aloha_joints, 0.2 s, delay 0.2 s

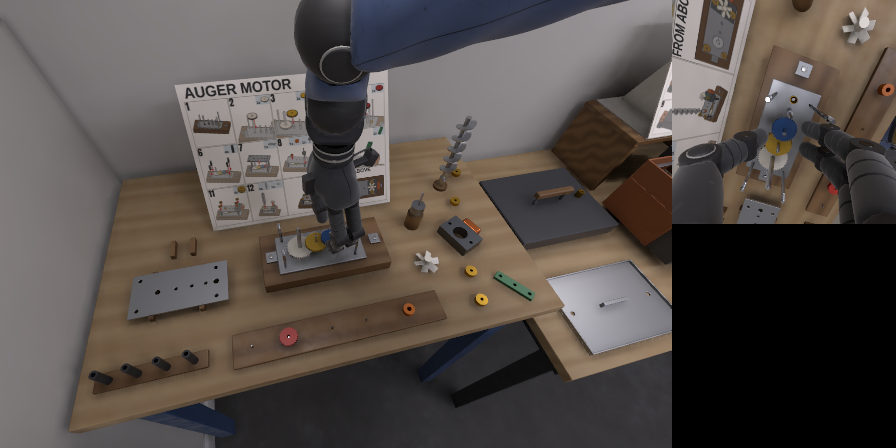R joints 109 22 -126 90 -61 17 -27, 851 -123 104, 1 0 -100, -100 -8 -1, 41, tips 0 -32 176, 15 31 178, -15 31 178. Torso joints 750. Base. Camera 530 34 588, 53 -28 -80, -42 -91 4
[1.899, 0.382, -2.198, 1.572, -1.064, 0.291, -0.475, 0.27, 0.000, -0.032, 0.176, 0.015, 0.031, 0.178, -0.015, 0.031, 0.178, 0.750, 0.000, 0.000, 0.000]

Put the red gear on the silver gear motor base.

[1.926, 0.353, -2.128, 1.699, -1.110, 0.270, -0.243, 0.27, 0.000, -0.032, 0.176, 0.015, 0.031, 0.178, -0.015, 0.031, 0.178, 0.750, 0.000, 0.000, 0.000]
